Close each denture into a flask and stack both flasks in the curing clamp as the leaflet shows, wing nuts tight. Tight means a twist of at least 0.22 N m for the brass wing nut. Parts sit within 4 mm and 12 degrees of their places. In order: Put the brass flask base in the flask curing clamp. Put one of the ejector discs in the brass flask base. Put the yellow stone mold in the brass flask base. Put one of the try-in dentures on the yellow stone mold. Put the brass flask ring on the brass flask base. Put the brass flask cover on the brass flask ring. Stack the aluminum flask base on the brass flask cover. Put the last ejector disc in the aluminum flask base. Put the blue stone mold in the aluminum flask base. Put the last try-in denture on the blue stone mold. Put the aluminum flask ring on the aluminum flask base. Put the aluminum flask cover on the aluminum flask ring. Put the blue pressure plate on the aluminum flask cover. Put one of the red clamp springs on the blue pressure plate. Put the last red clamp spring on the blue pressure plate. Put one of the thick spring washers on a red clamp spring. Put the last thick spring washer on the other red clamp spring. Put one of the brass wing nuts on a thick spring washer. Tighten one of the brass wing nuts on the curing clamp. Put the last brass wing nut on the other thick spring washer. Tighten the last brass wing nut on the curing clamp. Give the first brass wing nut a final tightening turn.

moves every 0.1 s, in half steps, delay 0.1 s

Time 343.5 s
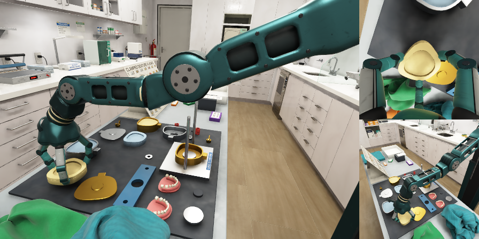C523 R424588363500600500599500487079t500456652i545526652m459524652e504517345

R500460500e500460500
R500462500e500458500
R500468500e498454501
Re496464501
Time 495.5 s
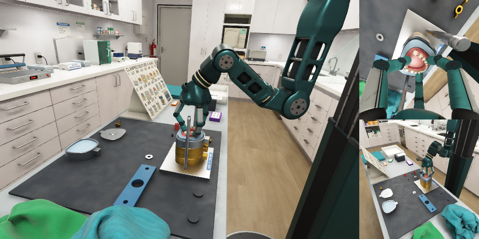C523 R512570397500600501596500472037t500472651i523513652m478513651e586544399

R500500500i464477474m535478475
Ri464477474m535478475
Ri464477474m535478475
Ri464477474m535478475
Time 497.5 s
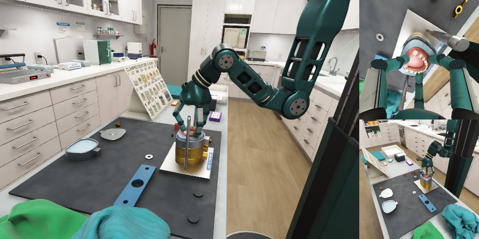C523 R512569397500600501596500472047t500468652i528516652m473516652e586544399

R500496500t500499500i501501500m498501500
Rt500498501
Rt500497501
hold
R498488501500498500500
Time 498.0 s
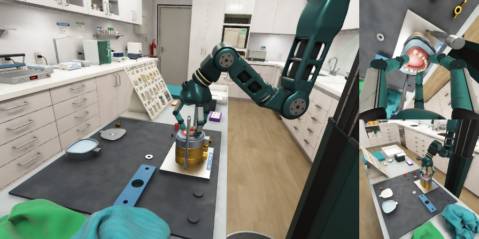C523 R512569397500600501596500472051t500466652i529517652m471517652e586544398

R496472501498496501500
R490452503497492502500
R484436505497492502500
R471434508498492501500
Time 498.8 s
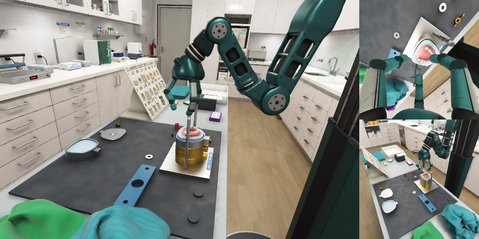C523 R503551398497600499598503479056t500463652i532518652m469518652e568540398

R397464505501504504500t500482500i516509500m484509500
R393470503501506504500t500482500i516509500m484510500
R392472501499506506500t500482500i516509500m483510500
R392474501499506506500t500488500i512507500m488507500
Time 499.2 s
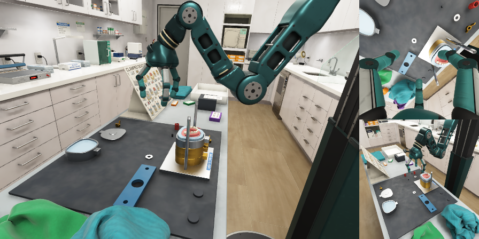C523 R482543399496600500597504477098t500442653i549528653m451528652e549532397

R390474502499506506500
R389476501501506504500
R389476501501506504500
R390476500499506506500
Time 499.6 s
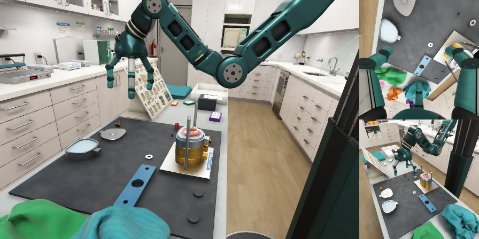C523 R459538399494600500596506473123t500430653i561535653m439535652e533519397

R390476502499506506500
R396478503
R402478501499504506500
R417482501
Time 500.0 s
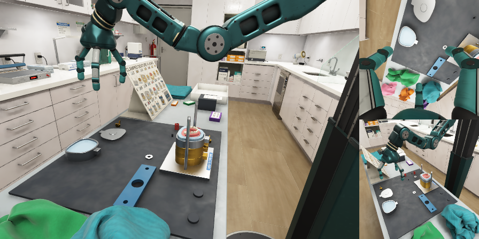C523 R436533400493600500595507469124t500430653i561535653m439535652e518501396

R434484501499502508500
R457490501
R474494500499500506500
R487498500499500506500
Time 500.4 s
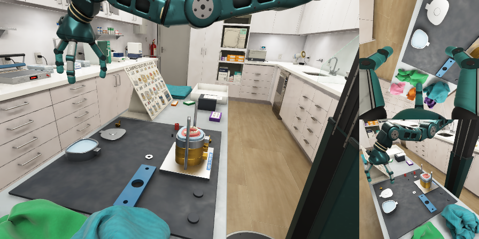C523 R422529400490599500594510468124t500430653i561535653m439535652e510481396

hold
hold
hold
hold
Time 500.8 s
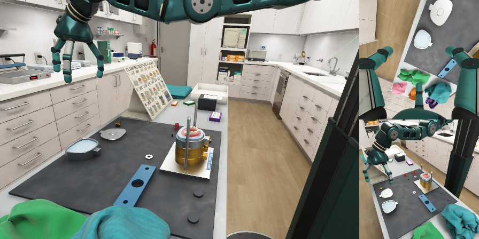C523 R420529400487599499594512468124t500430653i561535653m439535652e510480397

hold
hold
R500506500e500502500
R500516500e500512500
R500528500e500524500
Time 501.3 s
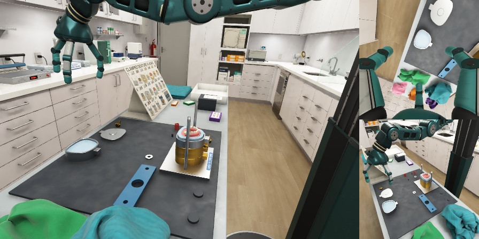C523 R420530400487599499594512468124t500430653i561535653m439535652e510480397

R500538500e497534500
R500546500e497540500
R500546500e500540500
R500536500e500534500
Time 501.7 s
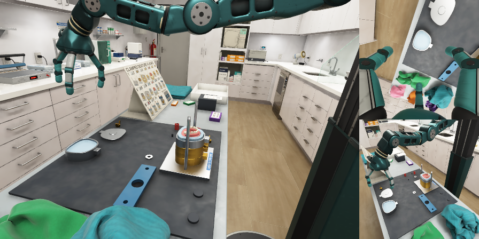C523 R420539400488599499594512468124t500430653i561535653m439535652e510487397

R500528500e498530501
R501530502e498532501
R501530502e498532501
R500530500e498530501
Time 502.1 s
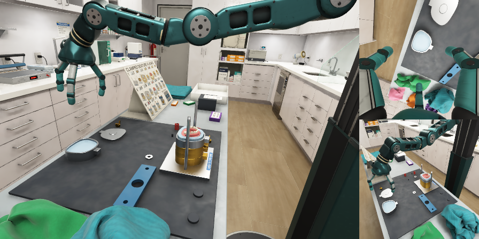C523 R420545400487599499594512468124t500430653i561535653m439535652e510494397

R500532500e497532500
R500532500e499532498
R500530500e499530498
R500530500e499530498
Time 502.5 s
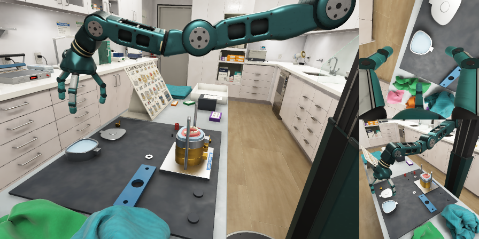C523 R420552400487599499594512468124t500430653i561535653m439535652e510501397

R500530500e499532498
R500534500e499534498
R500534500e499534498
R500532500e500532500
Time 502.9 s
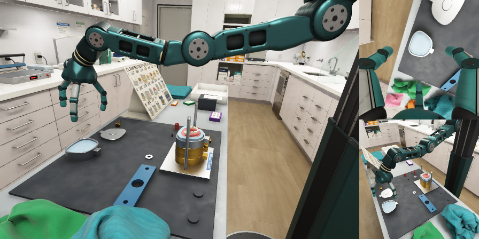C523 R420559400487599499594512468124t500430653i561535653m439535652e510507397

R500530500e500532500
R500532500e500534500
R500536500e500536500
R500536500e500536500
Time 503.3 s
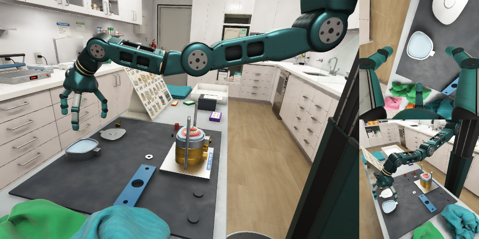C523 R420566400487599499594512468124t500430653i561535653m439535652e510514397

R500534500e500534500
R500534500e500534500
R501536502e497536500
R501536502e497538500
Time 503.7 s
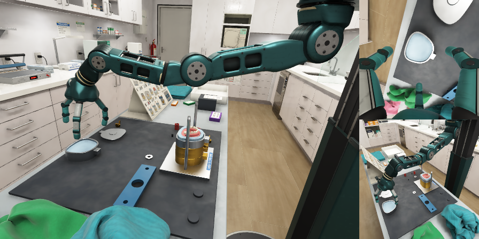C523 R420573400487599499594512468124t500430653i561535653m439535652e510521397

R500536500e500536500
R500534500e499534498
R500532500e499532498
R500532500e499532498
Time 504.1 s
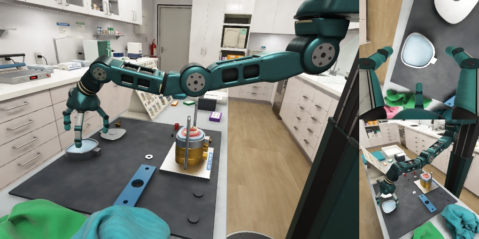C523 R420580400487599499594512468124t500430653i561535653m439535652e510529397

R500526500e499532498
R500518500e499528498
Re497516500
hold
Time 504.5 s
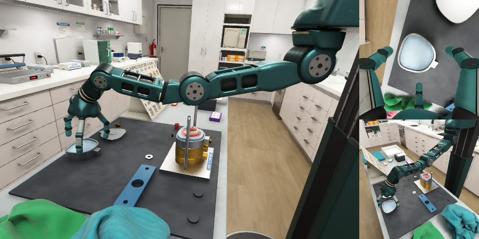C523 R420585400487599499594512468124t500430653i561535653m439535652e510536397

hold
hold
hold
R501512502
R501522504
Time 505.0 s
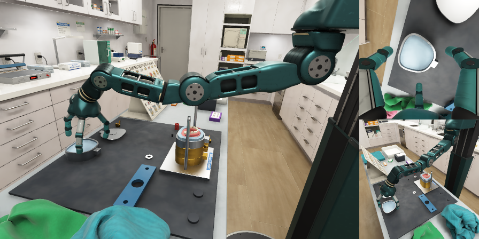C523 R420585400487599499594512468124t500430653i561535653m439535652e510536397

R499530506
R499534506
R500532503
R501528502
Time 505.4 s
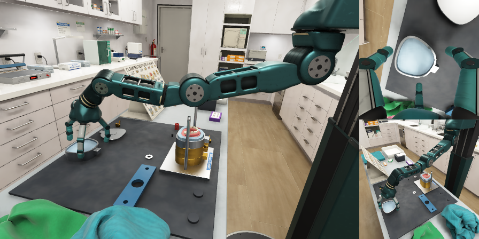C523 R420591401487599499594512468124t500430653i561535653m439535652e510537397

R500518500
R500512500
hold
R500502500
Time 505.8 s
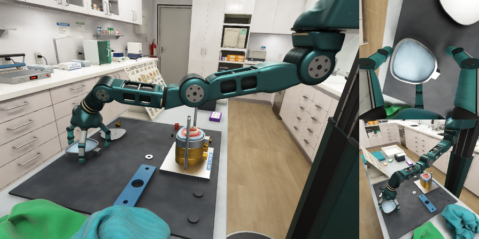C523 R420595401487599499594512468124t500430653i561535653m439535652e510537397

Rt500502500i498499500m502499500
Rt500505501i496498501m504498501
Rt500511501i489494502m512493502
Rt500503500i497498500m503498500
Rt500507500i490494500m510494500
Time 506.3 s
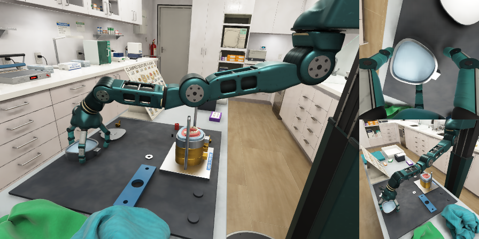C523 R420595401487599499594512468111t500435653i555532654m445531654e510537397

Rt500518500i477487498m523487498
Rt500522499i472484497m528484497
Rt500498499i507504499m493504499
Ri512507499m490505499
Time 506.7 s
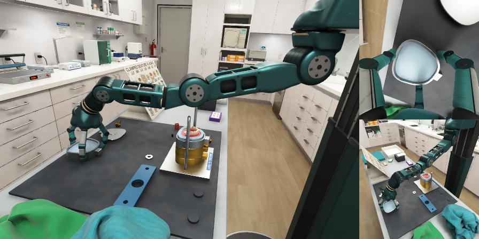C523 R420595401487599499594512468092t500441653i544525653m454527653e510537397

Ri514508499m489506499
Rt500498499i507504499m494503499
Rt500499500i501501500m499500500
Rt500503500i498499500m503499500
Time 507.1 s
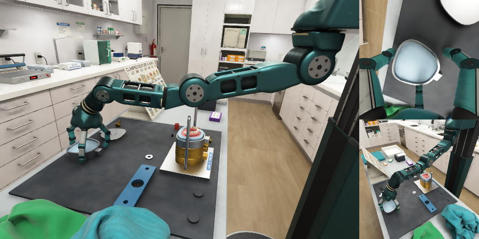C523 R420595401487599499594512468111t500437652i556532652m444532652e510537397

Rt500506500i497498500
Rt500514500i488493500m513493500
Rt500499500i497498500m502499500
Rt500507500i489494500m511493500
Rt500497500i503502500m498501500
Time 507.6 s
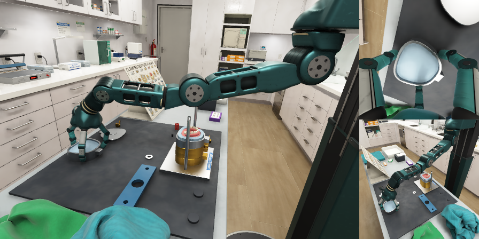C523 R420595401487599499594512468097t500442652i548528653m450529653e510537397

R500500500t500497500i501501500m499500500
Rt500504500i492496499m509495499
Rt500513500i483490498m518490498
Rt500519499i476486496m524486496
Rt500521498i473484494m528484494
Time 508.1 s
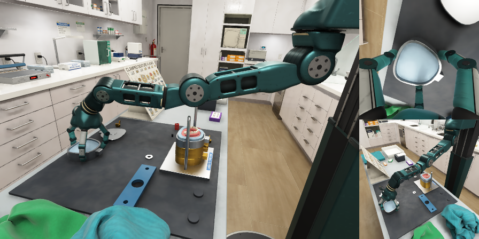C523 R420596401487599499594512468093t500442652i546526652m453527652e510537397

Rt500523497i471483492m531482493
Rt500530495i463479488m538478488
R500500500t500533494i460477486m541476486
Rt500535493i458476484m544475484
Rt500535492i457476483
Rm544474483
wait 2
R500498500
R500490500e500488500
R500480500e500476500
R498466501e499466498
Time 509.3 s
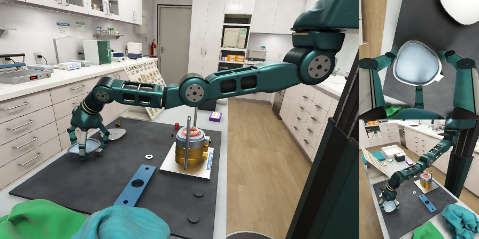C523 R420595401488599499594511468090t500444652i544526652m453527652e510536397

R500458500e500462500
R500446500e500460500
R500442500e502460499
R502446499e500460500
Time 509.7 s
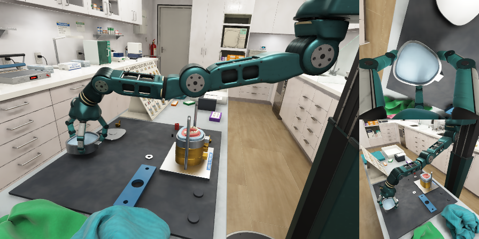C523 R420587401487599499594512468090t500444652i544526652m453527652e510528397

R502454499e500456500
R500456500e500454500
R501456502e500456500
R501452502e500456500
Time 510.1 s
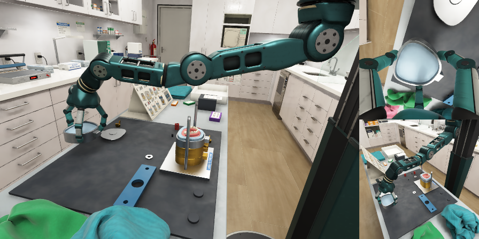C523 R420577401487599499594512468090t500444652i544526652m453527652e510520397

R502452499e500454500
R502452499e499452498
R500452500e500452500
R500452500e500454500
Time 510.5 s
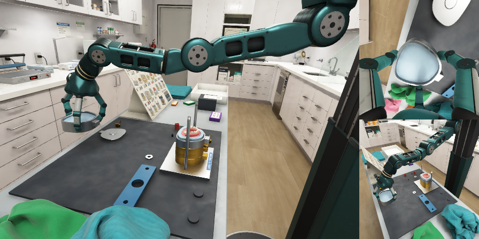C523 R420567401487599499594512468090t500444652i544526652m453527652e510510397

R500454500e500454500
R500454500e500456500
R501458502e500458500
R501456502e500456500
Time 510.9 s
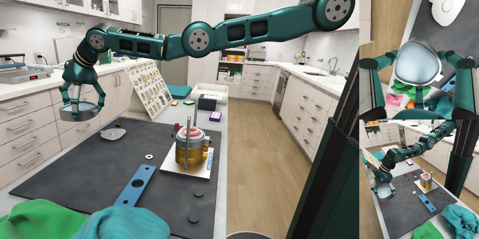C523 R420558401487599499594512468090t500444652i544526652m453527652e510500397

R500452500e500454500
R502454499i457476483e500458500
R502454499i457477483e500458500
R502456499i457477483e500456500
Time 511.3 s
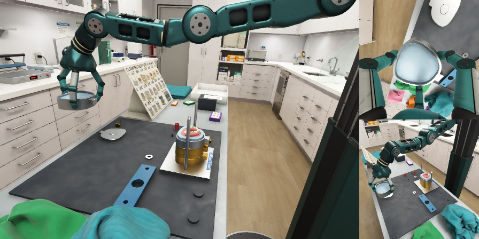C523 R420548401487599499594512468090t500444652i544526652m453527652e510491397

R500460500i457477483e500452500
R501468502i457477483e500454500
R501478502i457477483e498470501
Ri456477483
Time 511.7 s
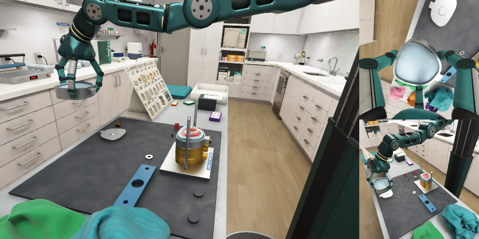C523 R420541401487599499594512468090t500444652i544526652m453527652e510482397

Ri456477483
Ri456477483
Ri456477483
Ri456477483
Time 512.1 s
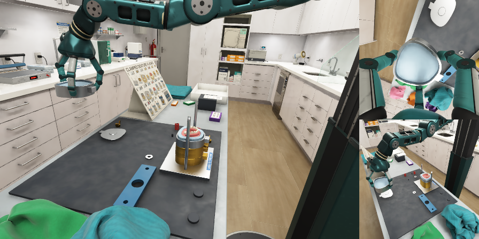C523 R420540401488599499594512468090t500444652i544526652m453527652e510481397

Ri456477483m545475483
R507496499502502499500i456477483m545475483
R514498499i456477483m545475483
R529500498500502497500i456477483m545475483
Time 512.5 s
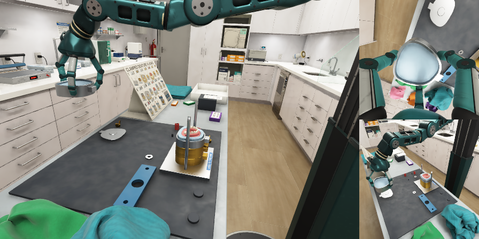C523 R421539401488599500594511467090t500444652i544526652m454527652e510482397

R547500499501504494500i456477483m545475483
R566502499i456477483m545475483
R580502498499504498500i456477483m545475483
R597502497i456477483m545475483
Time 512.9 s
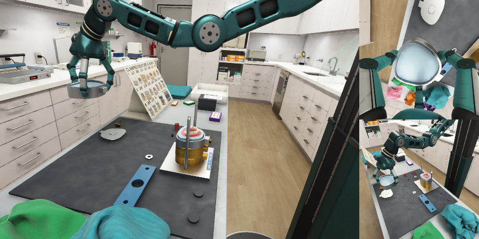C523 R431540401490599501593510465090t500444652i544526652m454527652e516497397

R607502497498502501500i456477483m545475483
R616504498i456477483m545475483
R616502498500502500500i456477483m545475483
R616502498500500500500i456477483m545475483
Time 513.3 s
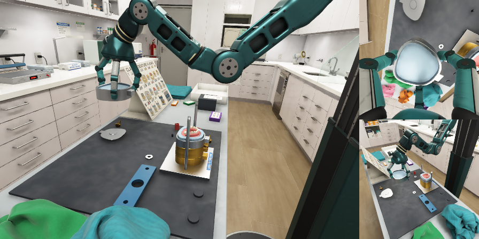C523 R454541400488599500593511464090t500444652i544526652m454527652e531518396

R616504498i456477483m545475483
R616506498498500497500i456477483m545475483
R616508498496500498500i456478483m545475483
R614510500493498498500i456478483m545475483
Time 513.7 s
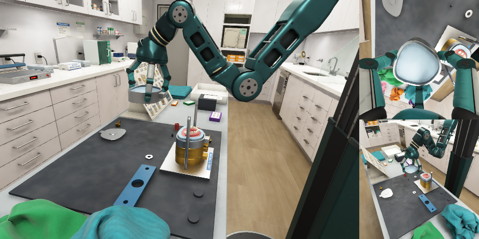C523 R477541400487599499592512463090t500444652i544526652m454527652e547531397

R613514498493496498500i456478483m545475483
R601520499492496499500i456478483m545475483
R588528499490496500500i456478483m545475483
R570536498492494499500i456478483m545475483
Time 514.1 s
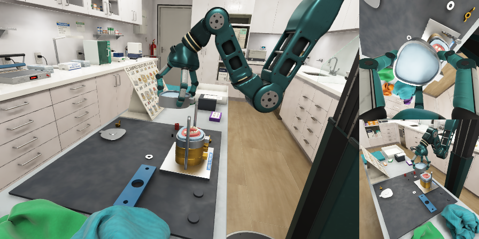C523 R500545399486599493593511465090t500444652i544526652m454527652e565539398

R553544496497492500500i456478483m545475483
R539556495504494499500i456478483m545475483
R529562492512496499500i456478483m545475483
R519554492513498497500i456478483m545475483
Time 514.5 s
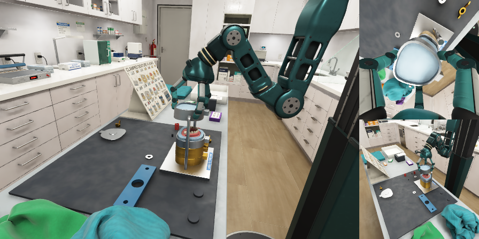C523 R510555398487599492595510469090t500444652i544526652m454527652e582543399

R509536495512500499500i456478483m545475483
R503518498507500499500i456478483m545475483
Ri456478483m545475483
Ri456478483m545475483
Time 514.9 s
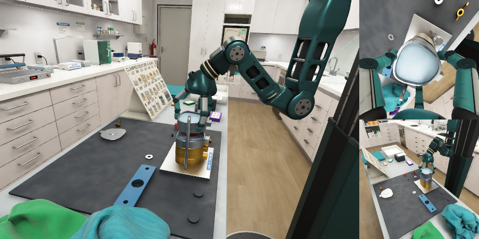C523 R512562398488599499595512471090t500444652i544526652m454527652e590544399

Ri456478483m545475483
Ri456478483m545475483
Ri456478483m545476483
Ri456478483m545476483
R500502500i456478483m545476483
R499506498499500498500i456478483m545476483
R499508498i456478483m545476483
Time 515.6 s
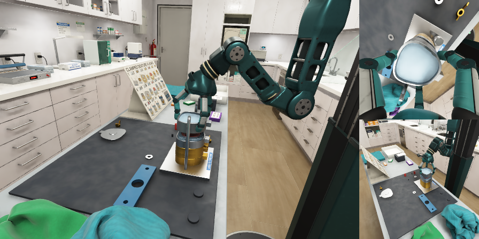C523 R512563398488599499595511471090t500444652i544526652m453527652e591544399

R500508500499502498500i456478483m545476483
R500508500i455478483m545476483
R500508500i455479483m545476483
R500508500i455479483m545476483
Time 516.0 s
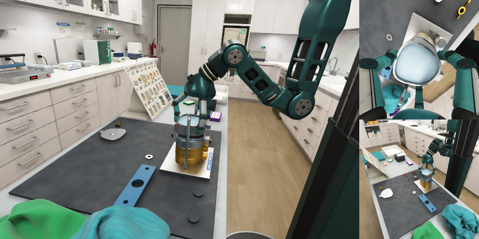C523 R512565397489599499595510470090t500444652i544526652m453527652e591544399

R501508502i455479483m545476483
R501508502i455479483m545476483
R502508499i455479483m545476483
R502508499i455479483m545476483
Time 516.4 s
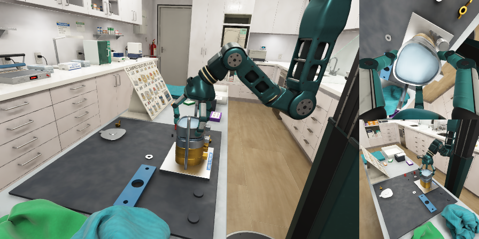C523 R512567398489599499595510470090t500444652i544526652m453527652e592544399

R500508500i455479483m545476483
R500510500i455479483m545476483
R500510500i455479483m545476483
R500508500i455479483m545476483
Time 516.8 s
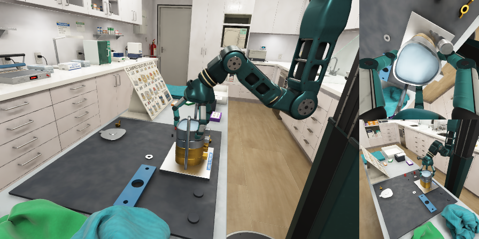C523 R512569397489599499595510470090t500444652i544526652m453527652e593544399

R500506500i455479483m545476483
R500506500i455479483m545476483
R500498500500500500500i455479483m545476483
Ri455479483m545476483
